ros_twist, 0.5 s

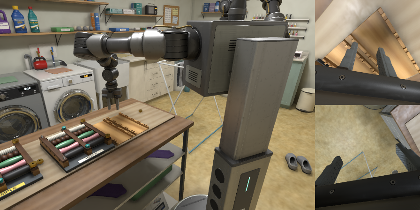R 339 -187 453, 0 0 -100, 0 100 0, 110. L 480 448 97, 0 0 -100, -44 -90 0, 40. Base. Camera -610 589 582, 85 -34 -40, -36 -93 1

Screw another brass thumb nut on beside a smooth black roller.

right_twist: {linear: {x: 0.000, y: 0.000, z: 0.000}, angular: {x: 0.00, y: 0.00, z: 0.00}}
right_gripper: {position: 0.110}
left_twist: {linear: {x: 0.070, y: -0.233, z: -0.001}, angular: {x: 0.00, y: 0.00, z: 0.57}}
left_gripper: {position: 0.040}
cmd_vel: {linear: {x: 0.000, y: 0.000}, angular: {z: 0.000}}
